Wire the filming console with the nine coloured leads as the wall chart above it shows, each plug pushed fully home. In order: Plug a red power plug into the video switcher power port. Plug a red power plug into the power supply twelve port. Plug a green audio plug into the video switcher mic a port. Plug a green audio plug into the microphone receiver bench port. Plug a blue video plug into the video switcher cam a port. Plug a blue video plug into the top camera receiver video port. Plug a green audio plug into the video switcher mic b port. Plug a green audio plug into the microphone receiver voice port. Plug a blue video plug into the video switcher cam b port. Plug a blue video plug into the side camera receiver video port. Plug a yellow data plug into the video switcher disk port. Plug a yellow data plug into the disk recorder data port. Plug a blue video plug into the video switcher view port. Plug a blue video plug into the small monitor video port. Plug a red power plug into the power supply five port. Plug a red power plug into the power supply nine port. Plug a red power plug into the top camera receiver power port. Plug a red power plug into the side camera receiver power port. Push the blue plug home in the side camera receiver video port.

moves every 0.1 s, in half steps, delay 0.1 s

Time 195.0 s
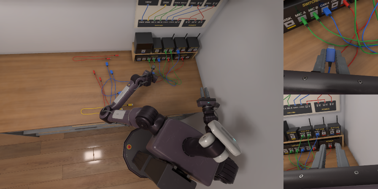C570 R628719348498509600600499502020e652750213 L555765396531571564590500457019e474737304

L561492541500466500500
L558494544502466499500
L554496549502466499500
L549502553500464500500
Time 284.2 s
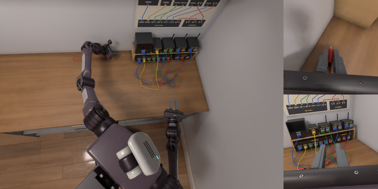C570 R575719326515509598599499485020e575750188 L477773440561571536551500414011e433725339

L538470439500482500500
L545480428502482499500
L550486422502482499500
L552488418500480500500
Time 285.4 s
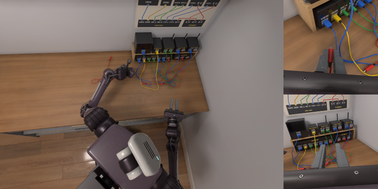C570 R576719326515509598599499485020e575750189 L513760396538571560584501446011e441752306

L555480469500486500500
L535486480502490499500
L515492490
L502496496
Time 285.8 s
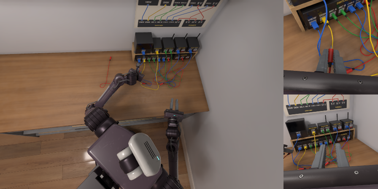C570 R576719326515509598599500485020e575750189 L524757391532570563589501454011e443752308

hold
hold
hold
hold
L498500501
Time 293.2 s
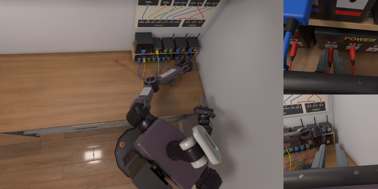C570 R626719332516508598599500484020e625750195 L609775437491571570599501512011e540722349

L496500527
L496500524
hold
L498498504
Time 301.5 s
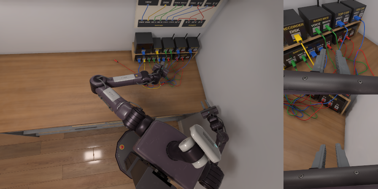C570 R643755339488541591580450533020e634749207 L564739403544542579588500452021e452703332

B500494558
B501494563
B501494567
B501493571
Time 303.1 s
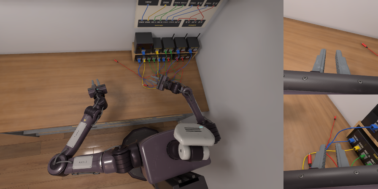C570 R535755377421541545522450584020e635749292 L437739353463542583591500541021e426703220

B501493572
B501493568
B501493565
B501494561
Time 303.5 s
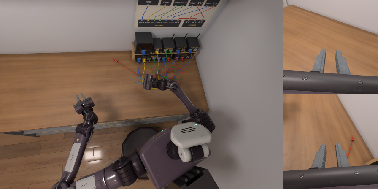C570 R508755371413541527504450587020e624749309 L417739326446542573580500560021e436703194

B501495556
B501495551
B501496545
B500496539
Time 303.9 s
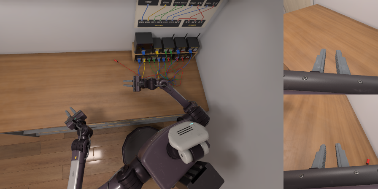C570 R488755362409541512489450586020e614749320 L407739303435542563569500572021e446703177

B500497533
B500498527
B500498520
B500498513
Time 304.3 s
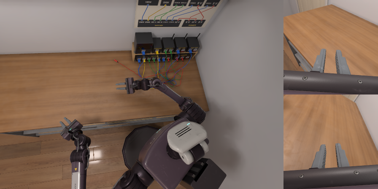C570 R478755355409541503481450585020e608749325 L402739288429542556562500579021e453703168

B500499506
hold
hold
R507496499
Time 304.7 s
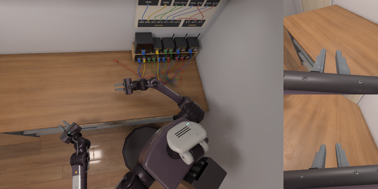C570 R476755354409541502480450584020e607749326 L402739286428542555561500580021e454703167

R531484506498500497500
R558474512495498494500
R581484518494496492500
R590502520491496489500
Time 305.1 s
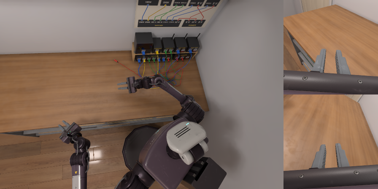C570 R488751357410544500477453585020e615745328 L402739286428542555561500580021e454703167

R597512523488496489500
R600514526488494489500
R601514524490494487500
R602514526489494486500e544466498
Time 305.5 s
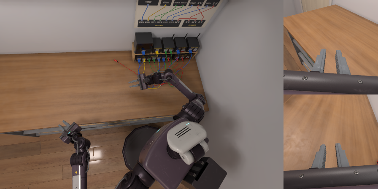C570 R509754363415552493470463588020e628737328 L402739286428542555561500580021e454703167

R604514525489494486500e540466499
R604514525489494486500e551446506
R604514525487494487500e557430511
R604514525488494489500e550428511
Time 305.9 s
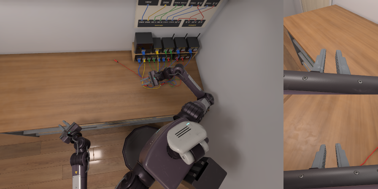C570 R532757369421559484463474589020e639725329 L402739286428542555561500580021e454703167

R603514523490494487500e544426511
R603512523489494486500e537422514
R603512523489494486500e525434516
R602514526490494487500e516438518
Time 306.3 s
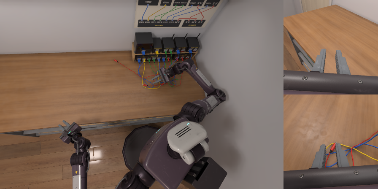C570 R554760374428565476457485589020e647710330 L402739286428542555561500580021e454703167

R602516526490494487500e509444521
R600518523489494486500e500454523
R586528518490496487500e494466525
R566536512493496491500
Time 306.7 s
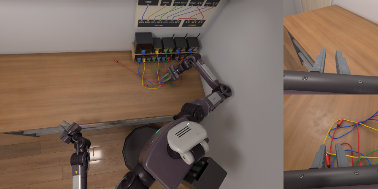C570 R574765380435569468453496588020e648701335 L402739286428542555561500580021e454703167

R535538503495496494500
R508532497499498496500
R499520496500500497500
hold
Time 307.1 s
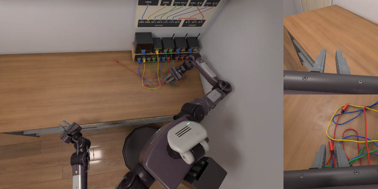C570 R579772380438570465451500587020e647699338 L402739286428542555561500580021e454703167

R500498497
hold
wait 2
R498498497
hold
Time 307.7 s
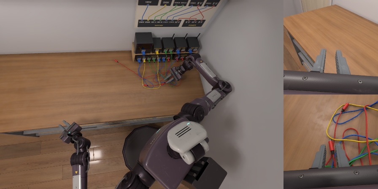C570 R578772380438571466451500587020e647699338 L402739286428542555561500580021e454703167

hold
hold
R488518492506500488500
R479536486511500478500
R481536489510500484500
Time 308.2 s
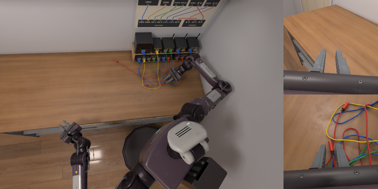C570 R576775379443575468451500587020e647699337 L402739286428542555561500580021e454703167

R491528495505500491500
R498520497
R500512497502500499500
hold
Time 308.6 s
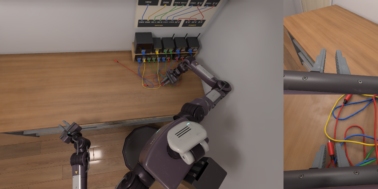C570 R574781378448580470451501587020e646699338 L402739286428542555561500580021e454703167

hold
R500498497500500500480
hold
hold
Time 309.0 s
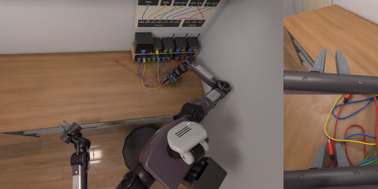C570 R574781378448580470451500587020e646699338 L402739286428542555561500580021e454703167

hold
hold
hold
hold
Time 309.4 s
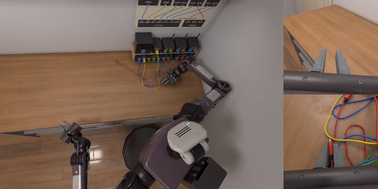C570 R574781378448580470451500587010e646699338 L402739286428542555561500580021e454703167

hold
hold
hold
hold
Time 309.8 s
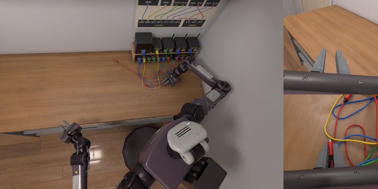C570 R574781378448580470451500587010e646699338 L402739286428542555561500580021e454703167

hold
hold
hold
hold
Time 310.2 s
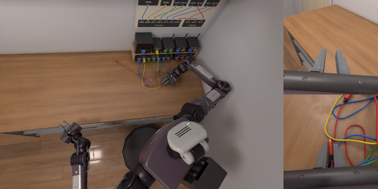C570 R574781378448580470451500587010e646699338 L402739286428542555561500580021e454703167

hold
hold
hold
hold
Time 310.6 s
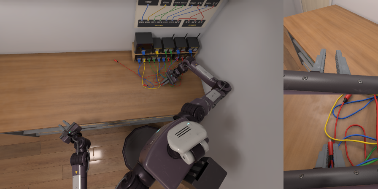C570 R574781378448580470451500587010e646699338 L402739286428542555561500580021e454703167

hold
hold
hold
hold
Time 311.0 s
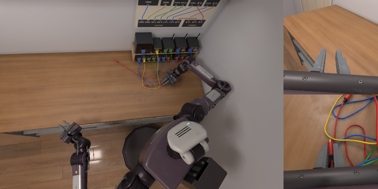C570 R574781378448580470451500587010e646699338 L402739286428542555561500580021e454703167

hold
hold
hold
hold
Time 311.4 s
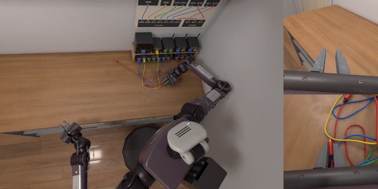C570 R574781378448580470451500587010e646699338 L402739286428542555561500580021e454703167

hold
hold
hold
hold
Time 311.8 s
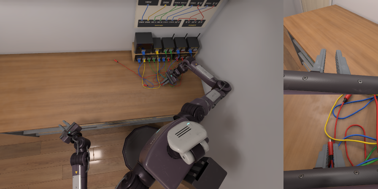C570 R574781378448580470451500587010e646699338 L402739286428542555561500580021e454703167

hold
hold
hold
hold
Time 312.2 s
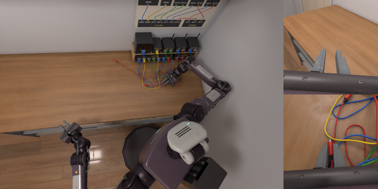C570 R574781378448580470451500587010e646699338 L402739286428542555561500580021e454703167

hold
hold
hold
hold
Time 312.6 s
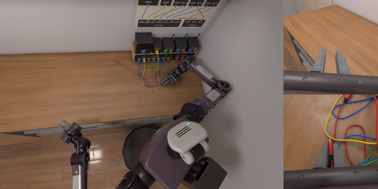C570 R574781378448580470451500587010e646699338 L402739286428542555561500580021e454703167

hold
hold
hold
hold
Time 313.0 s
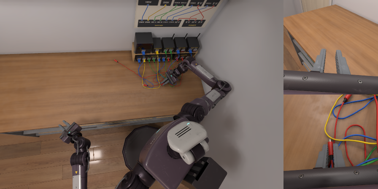C570 R574781378448580470451500587010e646699338 L402739286428542555561500580021e454703167

hold
hold
hold
hold
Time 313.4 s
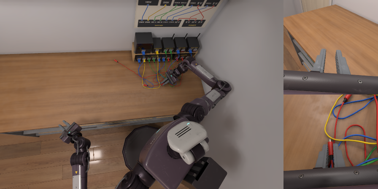C570 R574781378448580470451500587010e646699338 L402739286428542555561500580021e454703167

R502482499501504502500
R503464500501510502500
R507458502501518502500
R511458507501526502500
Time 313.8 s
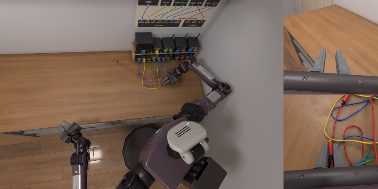C570 R575776378445580474456499590010e649703333 L402739286428542555561500580021e454703167

R521464514501532502500
R532472521501536502500
R540478525501536504500e515516452
R544484526501536504500
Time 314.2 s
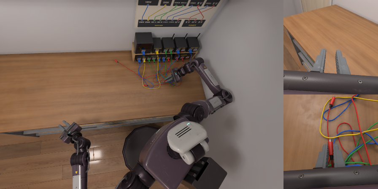C570 R580769382440579489480498598010e653708322 L402739286428542555561500580021e454703167

R545488528502536503500
R544490529502538503500
R545492528502538503500
R545494528501536502500
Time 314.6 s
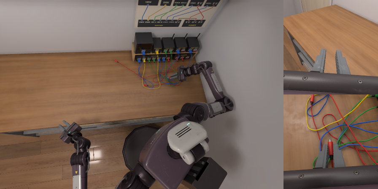C570 R590767389437577508508497600010e654712312 L402739286428542555561500580021e454703167

R545494528501536502500
R546492530502538503500
R547494527502538503500
R548494528502536503500
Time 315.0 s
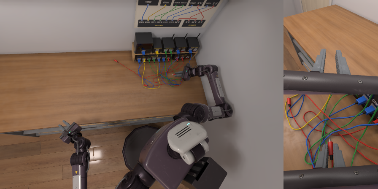C570 R600766396440576526536497593010e654716304 L402739286428542555561500580021e454703167

R548494528501536502500
R546492530501538502500
R545494531502538503500
R547494534502536503500e487524487
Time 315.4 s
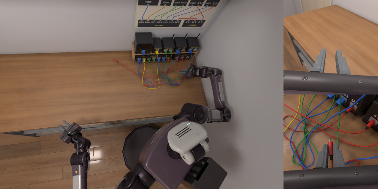C570 R611765403449574543561497579010e652720299 L402739286428542555561500580021e454703167

R546494535501536502500e479534496
R543496538501538502500
R540498540502538503500
R537500540502536503500
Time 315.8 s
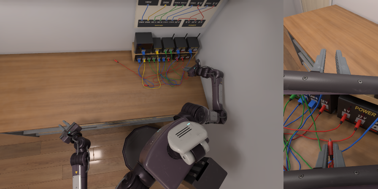C570 R620764411461573556581498559010e649725299 L402739286428542555561500580021e454703167

R535506541501536502500
R535512541501538502500
R531518539504538502500
R530522538504536502500
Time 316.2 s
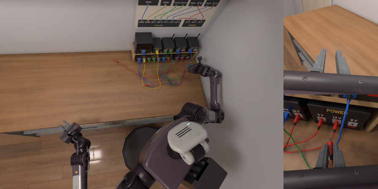C570 R628766421477572566594499534010e646729302 L402739286428542555561500580021e454703167

R531530539501532502500
R529534543501524502500
R521528542501514502500
R513518536500504500500
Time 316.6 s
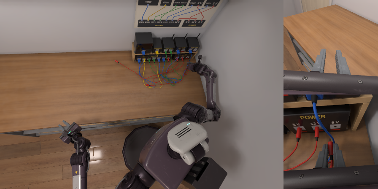C570 R634773430490570570599500513010e643732307 L402739286428542555561500580021e454703167

R506508526
R501502517
hold
hold
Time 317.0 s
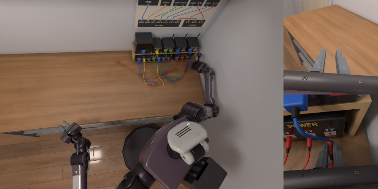C570 R635775436491570570599500513010e642731312 L402739286428542555561500580021e454703167

hold
hold
R499500506497500500500
R500502513
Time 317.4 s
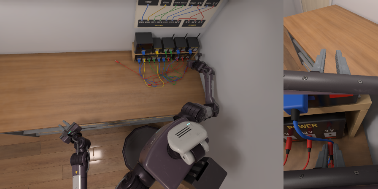C570 R635775436491571570599500513010e642731312 L402739286428542555561500580021e454703167

R501500514497500500500
R502500512
R498498514
R498500517
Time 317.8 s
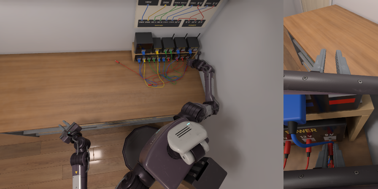C570 R635775439491572569599500513010e642729316 L402739286428542555561500580021e454703167

R497502522
R497502528
R498504527
hold
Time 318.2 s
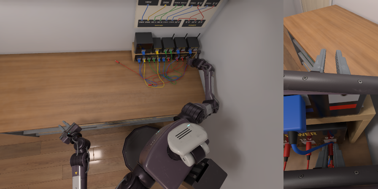C570 R634775441491573568599500513010e642729319 L402739286428542555561500580021e454703167

R501500507
R502500499
R500500497
hold
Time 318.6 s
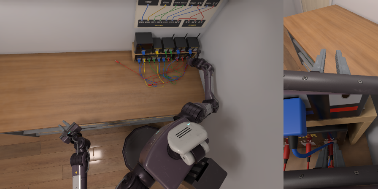C570 R634775441492572569599500512010e642729318 L402739286428542555560500580021e454703167

hold
R500498500500500500510
hold
hold
hold
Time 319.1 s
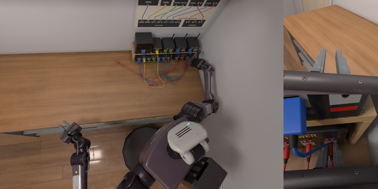C570 R634775441492572569599500512010e642729318 L402739286428542555560500580021e454703167

hold
hold
R504496492
R506484482
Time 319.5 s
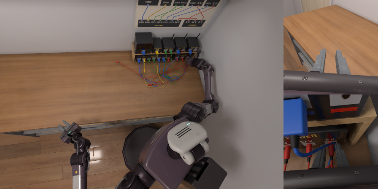C570 R634775441492572569599500512020e642729317 L402739286428542555561500580021e454703167

R505470468
R503456452503500500500
R493456434
R477464413e508508430
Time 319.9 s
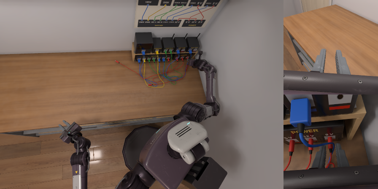C570 R635768433492571570599500512020e644731308 L402739286428542555561500580021e454703167

R461476406
R447488407
R433496415
R419500424498498501500
